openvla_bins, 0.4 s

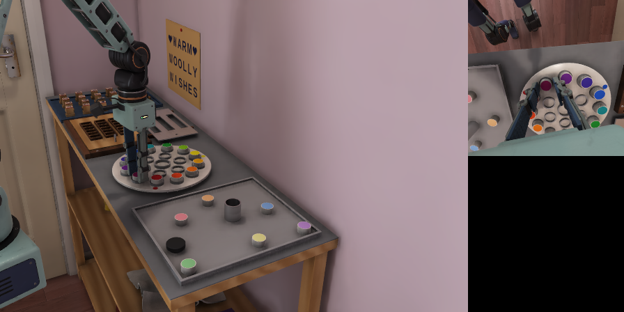R -234 33 1112, -3 90 44, -65 -35 67, 36. Camera 568, 3 -90 -44

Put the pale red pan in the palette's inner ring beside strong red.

129 121 124 128 128 128 67
